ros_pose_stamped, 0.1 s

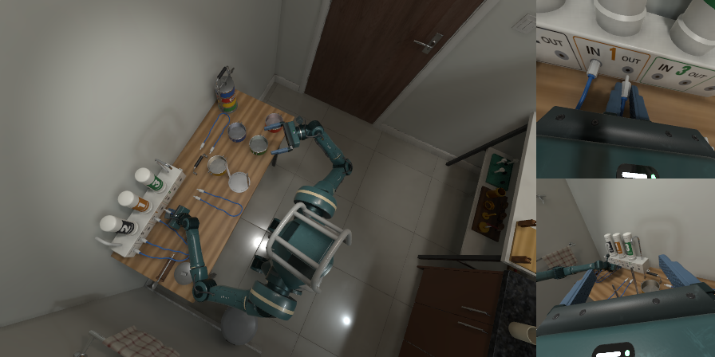R 344 -364 384, 76 65 -7, 65 -76 -1, 110. L 687 104 51, 80 0 -60, -1 -100 -1, 14. Base. Camera 182 92 1375, 9 -28 -95, -90 -44 5
right_pose: {position: {x: 0.3438, y: -0.3640, z: 0.3841}, orientation: {x: -0.687, y: -0.250, z: -0.638, w: 0.241}}
right_gripper: {position: 0.1100}
left_pose: {position: {x: 0.6873, y: 0.1044, z: 0.0508}, orientation: {x: -0.894, y: 0.009, z: -0.447, w: 0.002}}
left_gripper: {position: 0.0145}
base: {forward: 0.0000, left: 0.0000, turn_left: 0.000}

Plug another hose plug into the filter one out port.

right_pose: {position: {x: 0.3438, y: -0.3640, z: 0.3842}, orientation: {x: -0.687, y: -0.250, z: -0.638, w: 0.241}}
left_pose: {position: {x: 0.6916, y: 0.1049, z: 0.0498}, orientation: {x: -0.894, y: 0.009, z: -0.447, w: 0.002}}
left_gripper: {position: 0.0002}
